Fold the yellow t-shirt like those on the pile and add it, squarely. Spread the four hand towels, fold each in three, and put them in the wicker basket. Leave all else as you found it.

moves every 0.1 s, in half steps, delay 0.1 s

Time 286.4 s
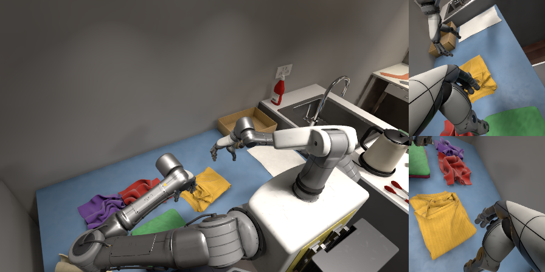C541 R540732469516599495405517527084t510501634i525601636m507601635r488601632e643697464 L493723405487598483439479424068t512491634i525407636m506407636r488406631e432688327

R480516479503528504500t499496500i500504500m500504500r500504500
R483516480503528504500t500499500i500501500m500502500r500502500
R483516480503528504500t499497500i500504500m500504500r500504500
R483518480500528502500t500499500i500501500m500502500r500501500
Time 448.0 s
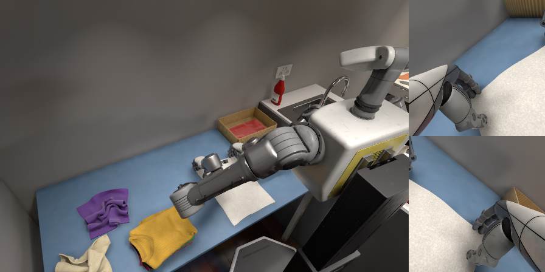C541 R562769505499600503447497585043t514521634i525580635m507580635r488581632e655682502 L513769477498600503549504413044t514479634i525419636m506420635r489419632e498689375

R502504500t502524494i499488497m500494498r500495500 L502502500t502475494i499513497m500506498
Rt502523494i499488497m500492498r500496500 Lt502476494i499513497m500508498r500504500
R502500500t500514496i499491498r500496500 Lt501484496i500509498m500507499r500504500
R502498500t499502500i500497500m500497500r500496500 L502500500t499497500i500504500m500504500r500505500
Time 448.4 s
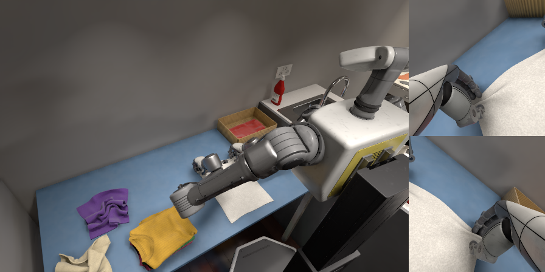C541 R562769506499600503447497585014t517541630i524569633m507574633r489574632e655682501 L513769478498600503549504413014t517459630i524432633m506426633r489425632e498690376

R502500500t498494503i500500501m500498501r500495500 L502502498t498504502i500500501m500502501r500505500
R502502500t497491504i501502502m500500502 Lt498507503i500499501r500505500
Rt498492503m500500501r500497500 Lt498507503m500501501r500504500
R504504499t498494502m500500501r500497500 L502502500t498506502i501498501
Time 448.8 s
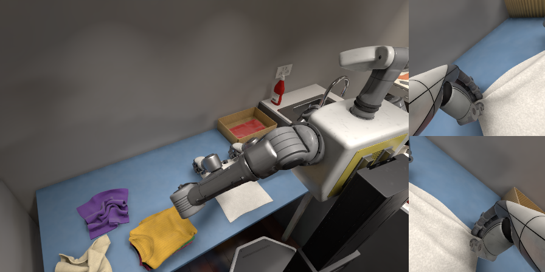C541 R562769506499600503447497585011t517541631i524566633m507571634r489569632e655682501 L513769478498600503549504413010t517458631i524435633m506429634r489431632e498690375

Rm500499501r500497500 Lt498506502r500502500
Rt499495502i500502501 L502504498i501497502
R502504500t498494502i500504501m500501501r500502500 L502504498t498507502i500496501m500499501r500498500
Rt498491502i500506501m500503501r500506500 Lt498509502i500494501m500497501r500494500
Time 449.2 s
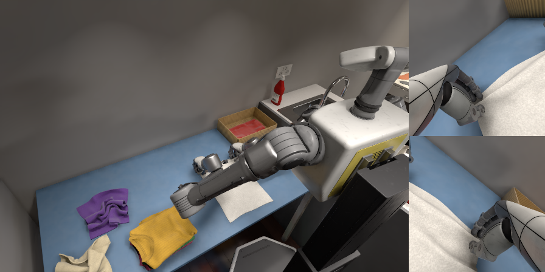C541 R562769506499600503447496585014t517538632i524567634m507570635r489566632e655682501 L513769478498600504549504413014t517462632i525434634m506430634r489434632e498690376

Rt498490502i501507501m500504501r500509500 L502504500t498511502i500493501m500496501r500492500
R504504499t498489502i501506501m500505501 Lt498511502i501493501m500496501
Rt498489502i501505501 Lt498511502m500497501r500496500
R504504499t498489501m500504500 Lt498510502i501496501m500497501
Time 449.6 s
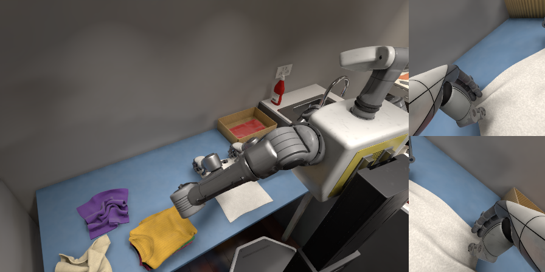C541 R562769506499600503447497585024t516533633i525573635m507573635r489574632e655682501 L513769478498600504549504413024t516467633i525428635m506427635r489426632e498690376

R504504497t498489501i500503500 Lt498511501i500497500m500498500
Rt499493501i501500500m500499500r500498500 L501504496t499505501i500501500m500501500r500502500
R502504498t500503500i500497499r500496500 Lt500498500i500502500r500506500
R502502500t501513497i499492498m500496499r500494500 Lt501489498i499506499m500504499r500506500
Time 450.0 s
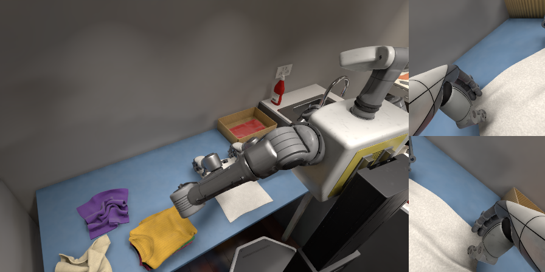C541 R562769506499600503448497585029t515529634i525574635m507574635r489574632e655682501 L513769478498600503549504413029t515471634i525426635m506426635r489426632e498690376

Rt502522494i498488497m500494498 Lt502481495i499510497m500506498
Rt502523493i499488497m500494498 L500504500t502477493i499512497m500507498
R502502500t501515495m500495499r500498500 Lt501483494i499510497m500506498r500501500
Rt500509497i500494498m500496499r500497500 Lt500490496r500502500
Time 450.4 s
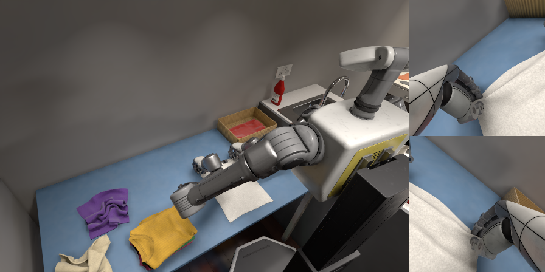C541 R562769506499600503447497585003t518547630i524564633m507568633r489569632e655682501 L513770478498600503549504413004t518453630i524436633m506432634r489431632e498690376

R502500500t499505499i499495499m500498500 L502502498t499495499i500504499m500502500r500503500
R502502500t499500500i499497500m500500501r500497500 Lt499500501i500502500m500500501
Rt498497501i500498500 Lt498503502i500500501r500503500
Rt498495502i500499500r500498500 L502504500t498505502
